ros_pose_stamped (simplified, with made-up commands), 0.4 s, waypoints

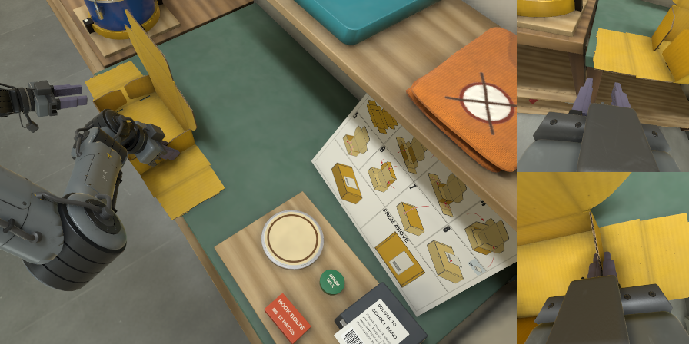R 378 -89 822, 52 1 -85, 0 -100 -1, 6. L 258 264 783, 91 -4 -40, -5 -100 0, 38. Base. Camera 264 -652 1638, 28 41 -87, 83 -56 -1
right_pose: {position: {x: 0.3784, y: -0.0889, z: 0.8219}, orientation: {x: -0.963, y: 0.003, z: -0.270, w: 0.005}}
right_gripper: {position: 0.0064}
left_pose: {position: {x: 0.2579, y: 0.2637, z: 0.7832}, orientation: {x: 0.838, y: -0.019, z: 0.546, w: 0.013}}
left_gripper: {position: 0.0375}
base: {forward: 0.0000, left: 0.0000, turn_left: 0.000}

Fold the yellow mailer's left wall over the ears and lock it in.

right_pose: {position: {x: 0.3696, y: -0.0926, z: 0.8067}, orientation: {x: -0.961, y: 0.000, z: -0.277, w: -0.001}}
right_gripper: {position: 0.0000}
left_pose: {position: {x: 0.2784, y: 0.2643, z: 0.7770}, orientation: {x: 0.838, y: -0.020, z: 0.545, w: 0.012}}
base: {forward: 0.0001, left: 0.0000, turn_left: 0.000}
